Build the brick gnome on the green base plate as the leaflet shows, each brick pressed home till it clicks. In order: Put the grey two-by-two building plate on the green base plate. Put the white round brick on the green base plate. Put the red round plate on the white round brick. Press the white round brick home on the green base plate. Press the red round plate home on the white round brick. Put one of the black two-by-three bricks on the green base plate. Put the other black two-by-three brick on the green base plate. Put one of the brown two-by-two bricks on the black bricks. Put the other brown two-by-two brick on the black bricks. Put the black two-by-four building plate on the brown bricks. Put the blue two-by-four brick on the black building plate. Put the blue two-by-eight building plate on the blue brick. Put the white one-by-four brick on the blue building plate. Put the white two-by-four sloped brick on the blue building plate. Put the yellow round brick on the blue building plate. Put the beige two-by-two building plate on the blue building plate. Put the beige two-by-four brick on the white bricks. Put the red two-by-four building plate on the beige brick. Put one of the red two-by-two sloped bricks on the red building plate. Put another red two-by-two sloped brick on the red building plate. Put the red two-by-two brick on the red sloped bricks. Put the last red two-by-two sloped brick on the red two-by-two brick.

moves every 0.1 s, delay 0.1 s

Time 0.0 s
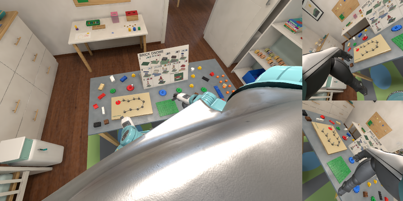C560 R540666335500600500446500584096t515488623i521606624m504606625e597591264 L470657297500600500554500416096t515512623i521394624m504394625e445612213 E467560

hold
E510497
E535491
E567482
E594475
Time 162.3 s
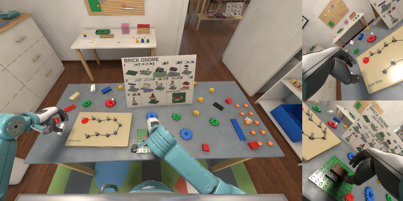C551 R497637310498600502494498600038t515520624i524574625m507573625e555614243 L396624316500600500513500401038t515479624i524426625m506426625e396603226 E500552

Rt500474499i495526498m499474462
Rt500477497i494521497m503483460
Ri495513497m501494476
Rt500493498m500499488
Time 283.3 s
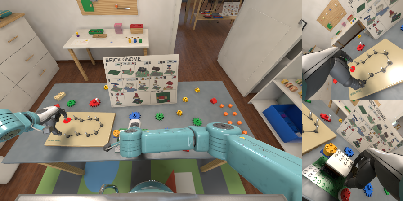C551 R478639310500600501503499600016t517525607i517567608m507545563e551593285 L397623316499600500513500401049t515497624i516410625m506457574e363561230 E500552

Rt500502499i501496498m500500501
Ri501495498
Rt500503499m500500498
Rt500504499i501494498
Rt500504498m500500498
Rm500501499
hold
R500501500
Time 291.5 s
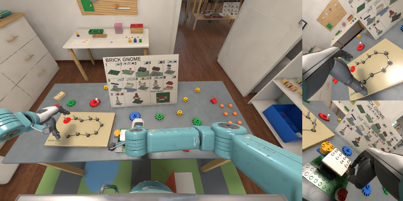C551 R481639310499600501502499600000t518536604i518559607m507544564e555593285 L397623316499600500513500401096t515513623i524394624m506394626e363561230 E500552

R501479500t500498502i500501501m500500503
R515474503m500499510
R529476505e528490508
R524486504m500500503
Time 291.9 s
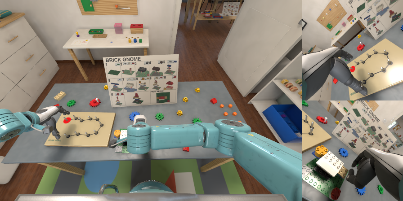C551 R486630310499600501502499600001t518535606i518559607m507543571e557591286 L397623316499600500513500401096t515513623i524394624m506394626e363561230 E500552

Rm499501502
hold
hold
hold
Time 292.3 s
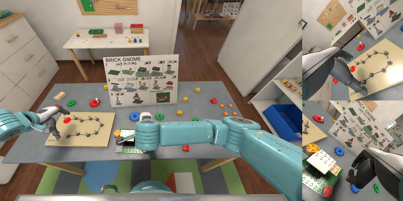C551 R490628311499600501502499600003t518534606i518560607m506544574e563589288 L397623316499600500513500401096t515513623i524394624m506394626e363561230 E500552

R501490500
R503480500
R517476503
R534479506500501500500
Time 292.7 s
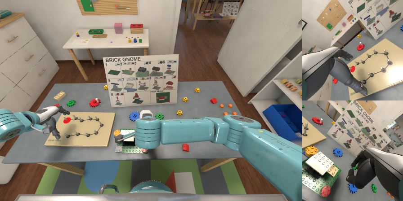C551 R491622311499600501502499600003t518534606i518560607m506544574e563588289 L397623316499600500513500401096t515513623i524394624m506394626e363561230 E500552

R548487508500502500500e546489498
R556497509500502500500e555488491
R559503509499503499500e558488483
R559504509499503499500e556486478
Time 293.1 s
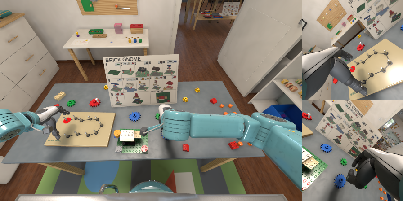C551 R512618314499600501505499600003t518534606i518560607m506544574e581584287 L397623316499600500513500401096t515513623i524394624m506394626e363561230 E500552

R559504509500503499500e555483474
R559505510500504500500e552480471
R559505510500504500500e548476468
R559504509499504500500
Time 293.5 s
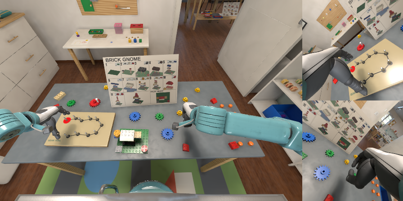C551 R537620318499600501510499600003t518534606i518560607m506544574e604577276 L397623316499600500513500401096t515513623i524394624m506394626e363561230 E500552

R559504509499503499500
R559505509500503499500
R555504509500503500500
R549504508500502500500
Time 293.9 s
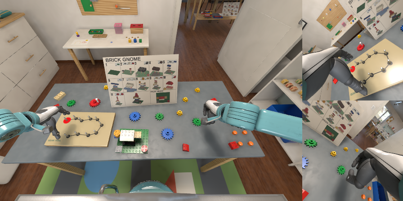C551 R562622321500600500514500599003t518534606i518560607m506544574e620565261 L397623316499600500513500401096t515513623i524394624m506394626e363561230 E500552

R538503506
R527502504500501500500
R514501502
hold
